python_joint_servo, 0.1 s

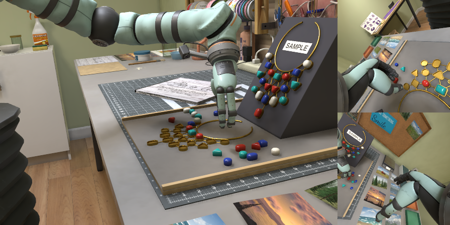R joints 124 34 -89 104 -129 94 -109, 464 56 325, 0 0 -100, 100 0 0, 81, tips 13 -10 103, 18 89 104, 3 90 105. L joints 42 50 -31 81 117 -87 -37, 514 247 63, -1 0 -100, -13 99 0, 19, tips 13 -24 104, 18 -55 106, 3 -55 105. Torso joints 231. Camera 485 -395 286, -11 95 -30, 99 10 -7
right.servo_j([2.172, 0.593, -1.555, 1.813, -2.252, 1.633, -1.898])
right.gripper.move(0.081)
right.move_thumb(0.013, -0.010, 0.103)
right.move_index(0.018, 0.089, 0.104)
right.move_middle(0.003, 0.090, 0.105)
left.servo_j([0.735, 0.872, -0.534, 1.410, 2.034, -1.527, -0.654])
left.gripper.move(0.019)
left.move_thumb(0.013, -0.024, 0.104)
left.move_index(0.018, -0.055, 0.106)
left.move_middle(0.003, -0.055, 0.105)
torso.move(0.231)

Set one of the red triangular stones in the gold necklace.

right.servo_j([2.172, 0.592, -1.555, 1.814, -2.252, 1.633, -1.897])
left.servo_j([0.793, 0.801, -0.549, 1.325, 1.907, -1.418, -0.566])
left.move_index(0.018, -0.054, 0.105)
